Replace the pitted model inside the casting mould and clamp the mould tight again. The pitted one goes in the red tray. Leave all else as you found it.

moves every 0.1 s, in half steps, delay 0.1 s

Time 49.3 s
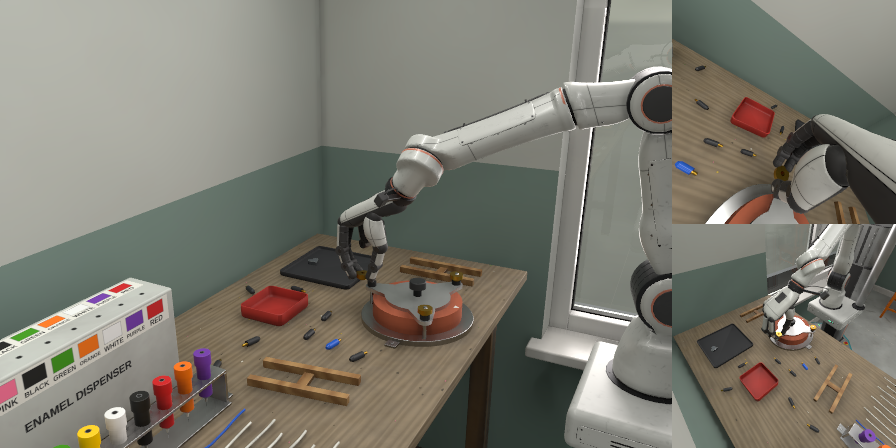C518 R512633566500600499431500573020t520546676i534585678m509589678r486561580l469559573e632536519

R477522476502560499500t503517496m499490496
R477524476502560499500
R479526475502560499500
R480526474502560499500
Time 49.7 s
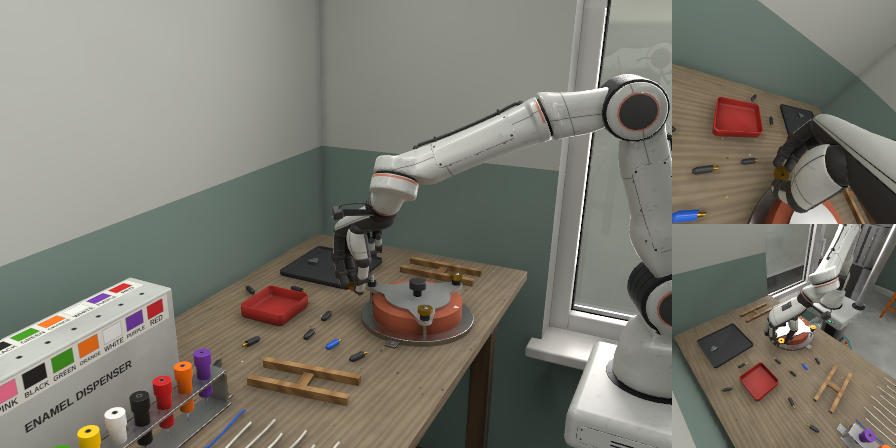C518 R507638561499600500469500595019t521546677i534585678m508588678r486561580l469559573e617541518

R479530473499560498500
R478532474499562498500
R479538475499562498500
R481542476499556498500
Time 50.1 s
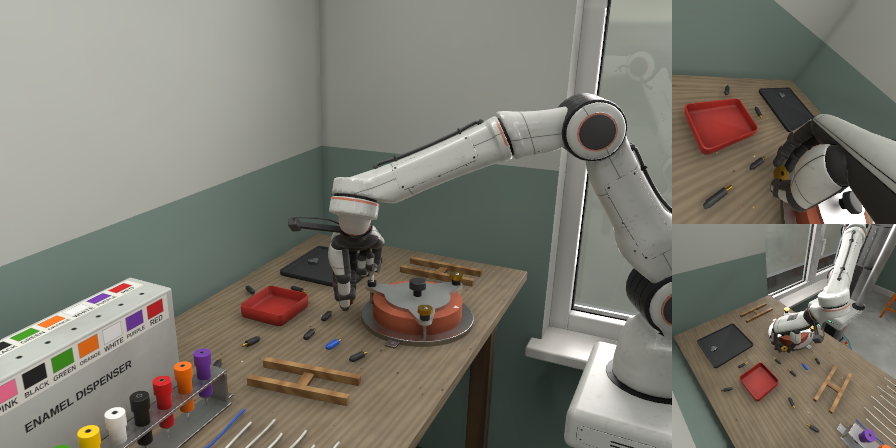C518 R502644556499600501515500599019t521546677i534586678m508588678r486561580l469559573e599551516

R487542482499540498500
R494538490499522498500
R500522496497510499500
R502506499
